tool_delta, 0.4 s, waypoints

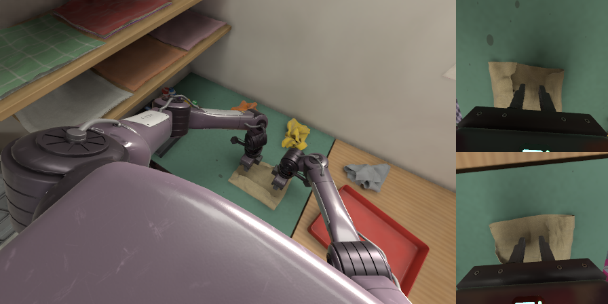R 217 770 285, -3 100 -5, -57 -6 -82, 28. L 94 769 372, -4 100 -5, 57 7 82, 28. Base. Head 35 59. Camera 809, 0 86 50, 100 0 0

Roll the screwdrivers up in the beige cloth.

R501490431507500500500 L500510431493500500500 B500500500
